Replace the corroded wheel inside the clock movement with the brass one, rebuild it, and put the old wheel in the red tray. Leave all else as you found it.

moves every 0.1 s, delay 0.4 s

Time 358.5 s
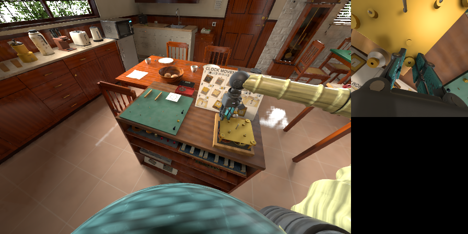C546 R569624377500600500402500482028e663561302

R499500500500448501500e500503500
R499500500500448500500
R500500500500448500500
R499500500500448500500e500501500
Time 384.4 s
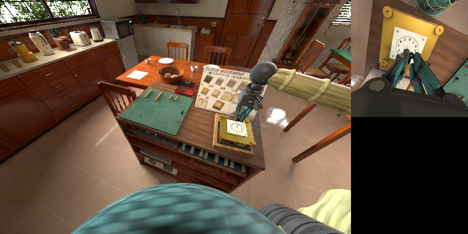C546 R579608359500600500404500528013e672564283

hold
hold
R499501500
R498502500500501500500
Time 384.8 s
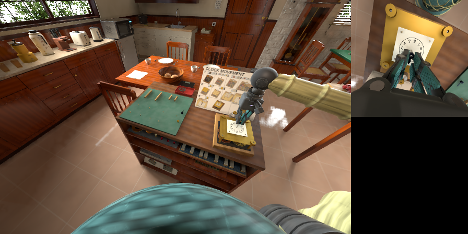C546 R581613358500600500404500527013e673565280

R498503500
R498505500
R499505500
R500505499
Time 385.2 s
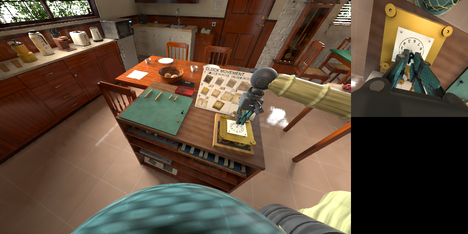C546 R581613358500600500404500527013e673565281

R499506499
R499506500
R499505500
R499505500
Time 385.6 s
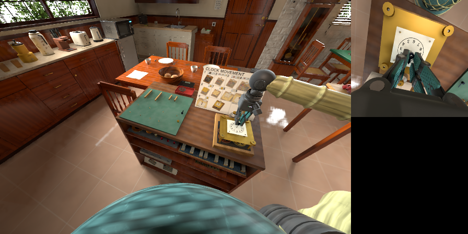C546 R581615358500600500404500528013e672566281

R499506500
R499505500
R499505500
R499505500
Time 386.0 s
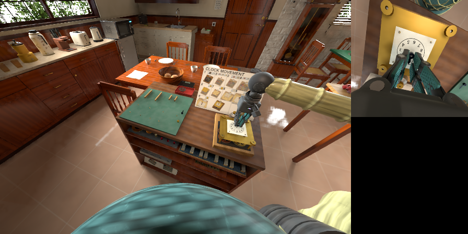C546 R581618358500600500404500528013e673566281

R499505500
R499505500
R499504500
R499504500
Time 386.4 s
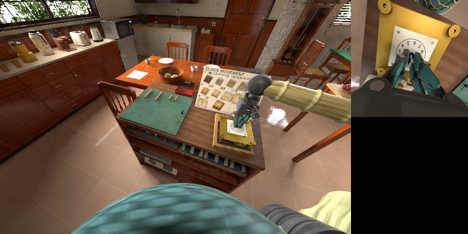C546 R581620358500600500404500528013e673567281

R499500500
hold
hold
hold
hold
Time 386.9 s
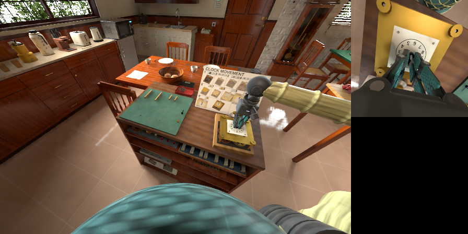C546 R581621358500600500404500528013e673567281

hold
R499500500500500500517
hold
hold
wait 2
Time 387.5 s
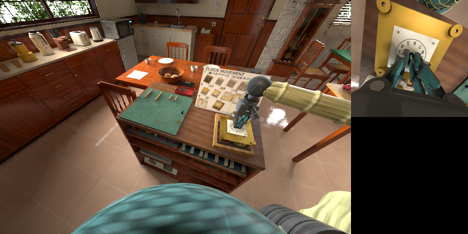C546 R581621358500600500404500528013e673567281

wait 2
R500493500
R500483500
R497475501
R493470504
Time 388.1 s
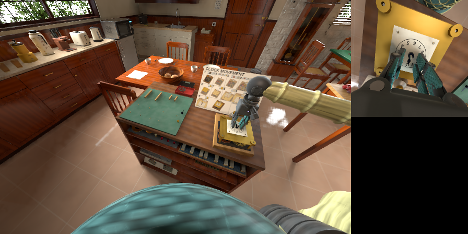C546 R580621358500600500404500528030e673567281

R484478511
R473493519
R464505525
R460510527
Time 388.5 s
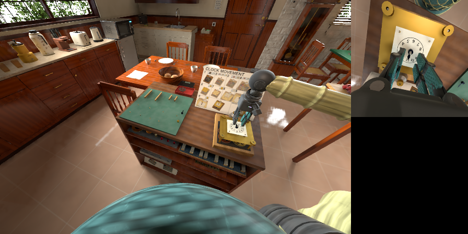C546 R580613359500600500404500528030e672565281

R458511528e473487548
R458511529
R458512529
R458511529
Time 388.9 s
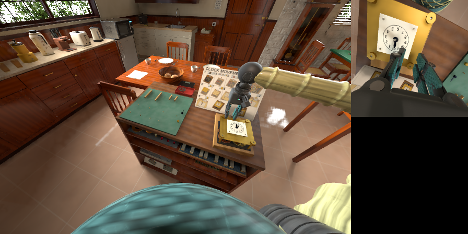C546 R568611367500600500404500528030e666558294

R458511528e466493541
R458511528e465495539
R458512529e463497538
R458512529e462499536
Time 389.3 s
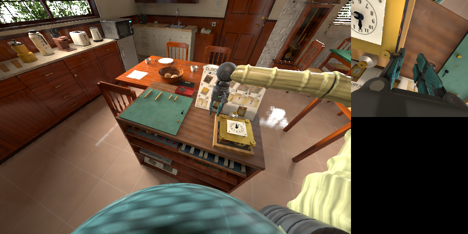C546 R549616380500600499404500527030e653552315

R458511529e461500534
R459511528e461502532
R462510526e463502528
R467510523e467502523
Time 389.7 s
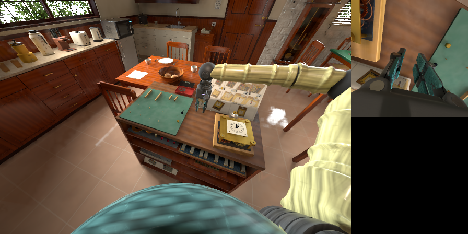C546 R531621392500600499404500528030e637548332

R474511518e475504517
R481515513e481507513
R488519508e488509509
R495521504e493510506
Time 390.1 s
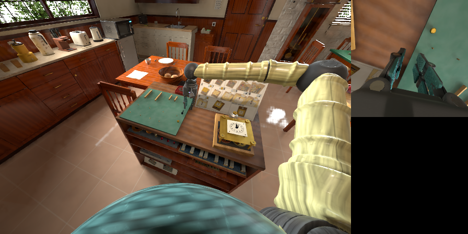C546 R514626404500600499404500527030e620549346

R499516501e497507503
R500507500e499503501
Re501502500
hold
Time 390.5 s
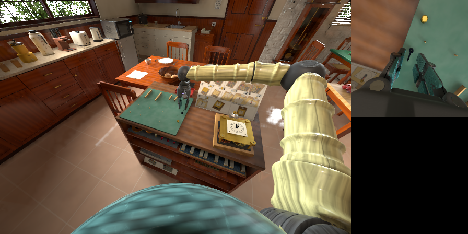C546 R507633409500600499404500527030e611551353

hold
R500507499
R500517499
R500519499
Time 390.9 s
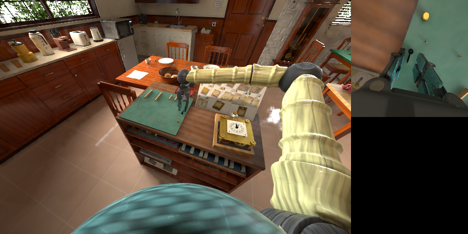C546 R507636409500600500404500527030e611554353

R500514500
R500507500e500507501
hold
hold
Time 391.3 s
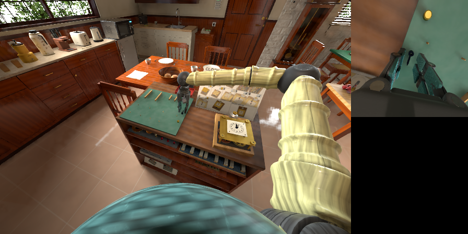C546 R507641409500600500404500527030e610555354

R500500499500500500479
hold
hold
hold
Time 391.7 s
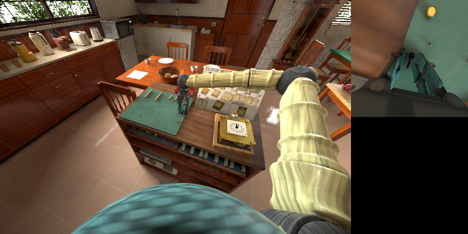C546 R507643409500600500404500527030e610557354

hold
hold
R499488500
R501477499
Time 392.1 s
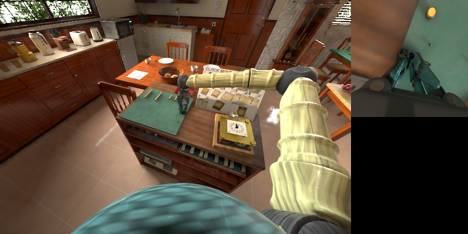C546 R507644409500600500404500527013e610557354

R507469494e509485492
R516470488e518488487
R529475481e530490479
R538481474e538495473
R542483470e542497468
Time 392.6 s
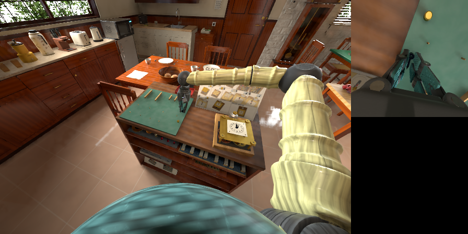C546 R508637408500600500404500527013e611554353

R543484469e541498466
R542484470e540499464
R543484470e539501462
R543484469e537502460
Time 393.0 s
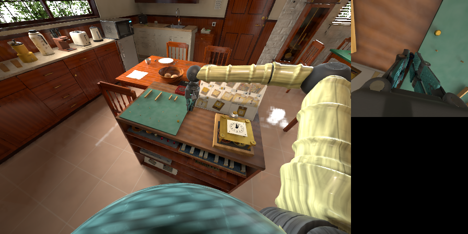C546 R521627399499600501404499527013e624550344

R543484469e536505458
R543484469e535508456
R543484470e533511455
R543485470
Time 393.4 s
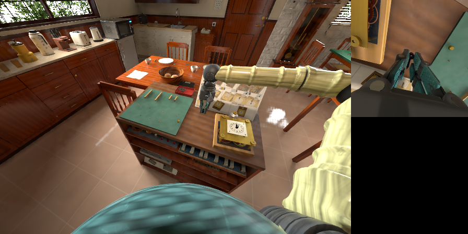C546 R540620386499600501404499528013e642550328

R542486470
R540486472
R536488475
R528494480
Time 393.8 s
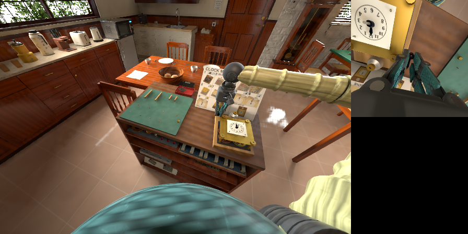C546 R559613373499600501404499528013e658553308

R520502485
R512511491
R506517496
R502512499
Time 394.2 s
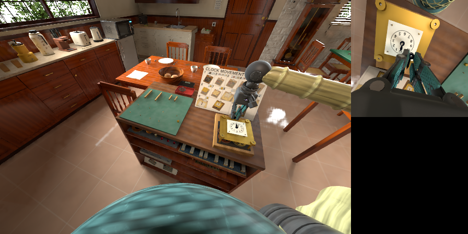C546 R576608362499600501404499528013e669560288

R500504499
hold
hold
hold
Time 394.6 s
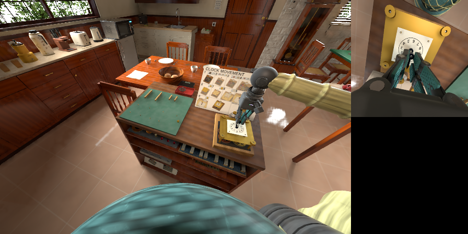C546 R581613358500600500404500528013e672564281

R499500500
R498501499
R498503499
R499505500
R500505500
R500505500
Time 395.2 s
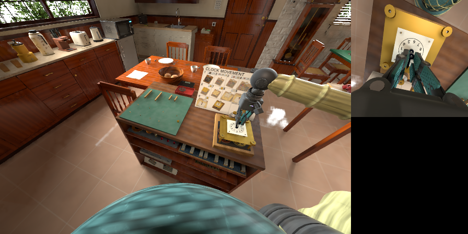C546 R581613358500600500404500528013e673565280

R499505499
R499505499
R499504500
R499504500
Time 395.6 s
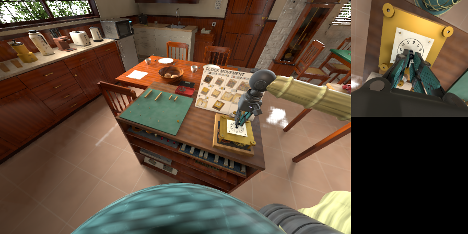C546 R581615358500600500404500528013e673565280

R499505500
R499505499
R499503499
R499502500
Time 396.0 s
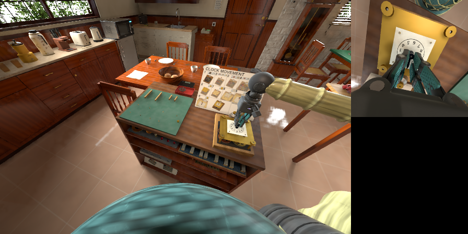C546 R581617358500600500404500528013e673565280

hold
hold
R499500500
hold
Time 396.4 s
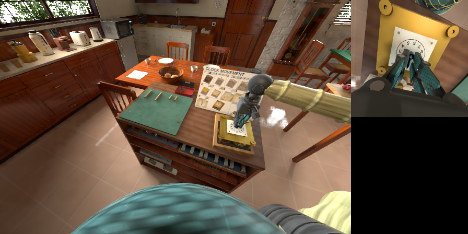C546 R580619358500600500404500528013e673566280

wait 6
R499500500500500500517
hold
hold
hold
hold
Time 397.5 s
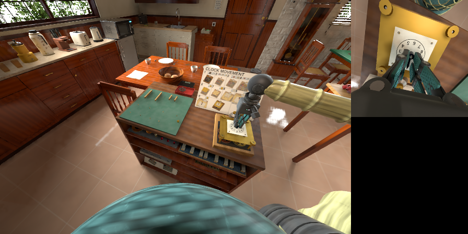C546 R580619358500600500404500528013e673566281

hold
R500497500
R500488499
R497480500
R490477503
R481479506
